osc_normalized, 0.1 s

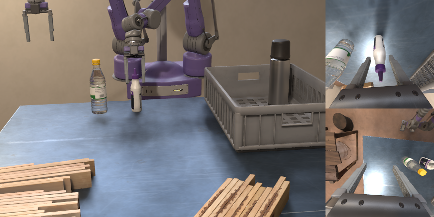R 391 -514 1100, 0 0 -100, 0 100 0, 80. L 424 -149 921, 42 0 -91, 0 100 0, 54. Camera 2208 -166 1357, -95 7 -30, 8 100 -3

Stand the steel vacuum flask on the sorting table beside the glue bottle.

[0.000, 0.000, 0.000, 0.000, 0.000, 0.000, -1.00, -0.022, 0.042, 0.124, 0.000, 0.000, 0.000, -0.36]
